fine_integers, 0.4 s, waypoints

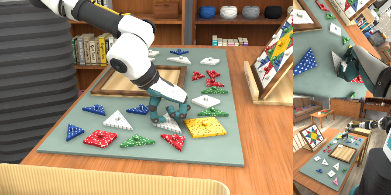R 294 -722 14, 0 0 -100, 100 -8 0, 10, tips 17 29 106, 18 65 107, 6 43 74, -10 40 66, -21 39 59. Base. Camera -15 -1432 414, 31 87 -39, 94 -34 -3
29410,-72200,1350,23046,21286,22,1002,1717,2917,10643,1752,6515,10727,644,4322,7381,-1009,4007,6603,-2134,3923,5948,0,0,0

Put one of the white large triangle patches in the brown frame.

29368,-72192,1275,23055,21272,25,331,1717,3420,10642,1756,5959,10752,643,4341,7342,-1016,4001,6587,-2081,3887,5908,-4,-11,1
